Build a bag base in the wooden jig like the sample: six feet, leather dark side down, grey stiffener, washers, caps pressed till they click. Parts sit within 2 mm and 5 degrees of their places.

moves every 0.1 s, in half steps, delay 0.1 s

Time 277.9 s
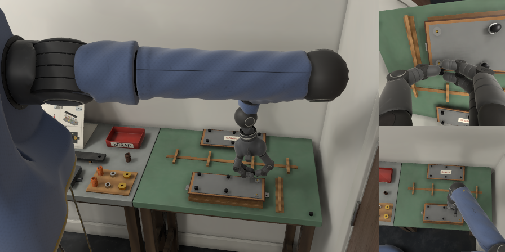C535 R552757534517598498405517525003t500485659i515509659m485513661e566608452

R508508483
R508520485
R505520491
R500512496
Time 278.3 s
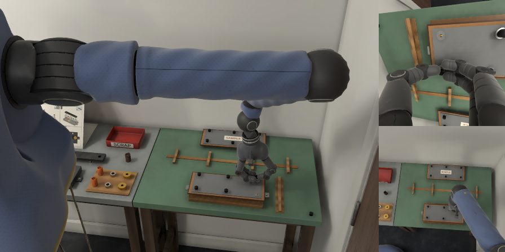C535 R554761531517598498405517525003t500485659i515509659m485513661e566608451

R498508498
R498506498
hold
hold
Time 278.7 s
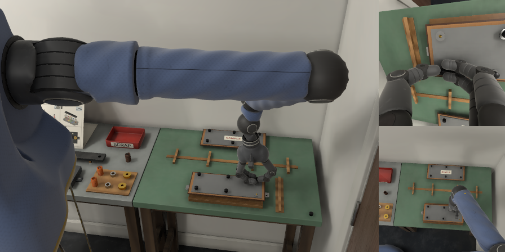C535 R554762531517598498405517525003t500485659i515509659m485513661e566609452

Rt500501499m500497499
Rt500500499m500499500
Rt500498500i500502500m500502500
Rt500497500i500503500m500503500
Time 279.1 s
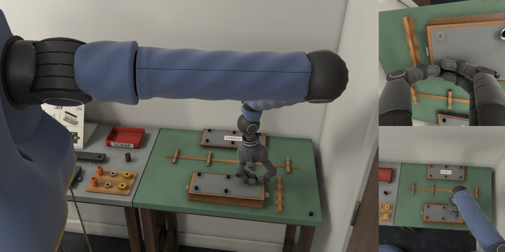C535 R554762531517598498405517525004t500485659i515509659m485513661e566609452

Rt500496500i500505500m500505500
Ri500506500
Ri500505501m500502500
Ri500504501
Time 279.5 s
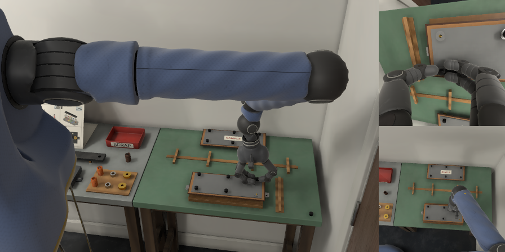C535 R554763531517598498405517525013t500481659i515515659m485518661e566609452

R498492496
R498482498
R503478494
R513480487500504502500t500501500
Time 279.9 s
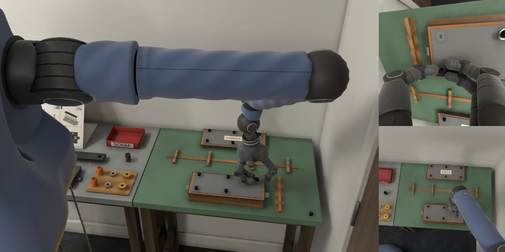C535 R555760531518598498405517525014t500481659i515517660m485518661e566608451

R529486473500510504500
R550492459501516506500
R567496445503518508500
R574496436503520510500
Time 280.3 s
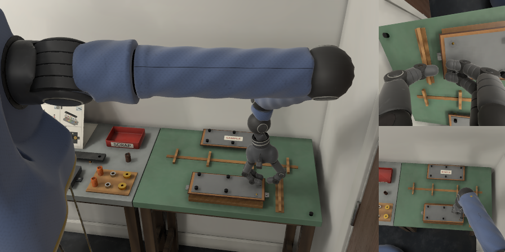C535 R563759525514599497407514533013t500481659i515517660m485518661e566604446

R579496431503522510500
R580496433503524510500e498472460
R580496435505524510500
R580496433505524508500
